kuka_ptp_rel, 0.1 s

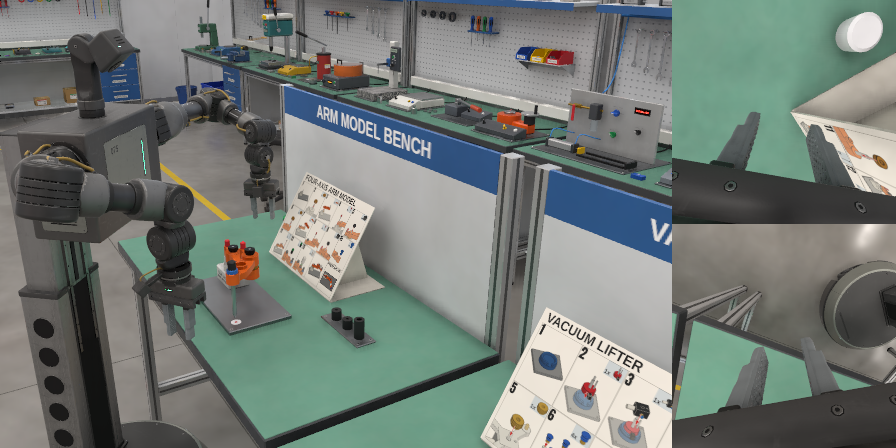R joints 115 55 -125 127 -71 3 80, 410 -370 197, 0 0 -100, -98 22 0, 36. L joints 104 87 -119 123 -75 -9 32, 319 520 127, 3 1 -100, 100 -5 3, 50. Torso joints 790. Base. Camera 968 -1509 907, -18 92 -36, 98 19 0

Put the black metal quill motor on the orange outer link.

L: PTP_REL {A1 -0.13, A2 1.14, A3 0.42, A4 -1.31, A5 -0.09, A6 0.43, A7 1.77}
